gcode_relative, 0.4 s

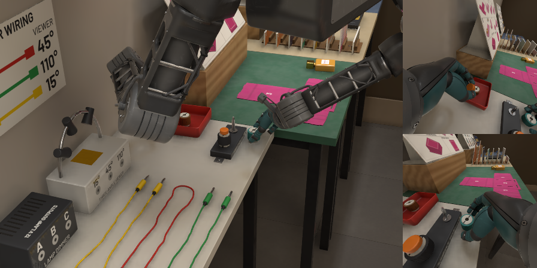R 263 -221 886, 57 17 -80, 28 -96 -1, 53, tips 15 13 124, 24 81 125, 7 81 125, -10 40 66. L 463 -94 1015, -32 -52 -79, -84 54 -1, 15, tips 14 -31 124, 23 -60 125, 6 -62 125, -10 -43 56. Base. Camera -466 964 1722, 53 -68 -52, -80 -60 -3

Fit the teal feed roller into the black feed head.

T1 G91 G1 X3.0 Y1.1 Z-1.1 A0.0 B0.0 C0.0 S28.9
T1 M100 (thumb) -0.1 10.8 0.2
T1 M100 (index) 0.1 -9.8 0.2
T1 M100 (middle) 0.1 -9.9 0.2
T2 G91 G1 X0.0 Y0.0 Z0.0 A0.0 B0.0 C0.0 S0.0
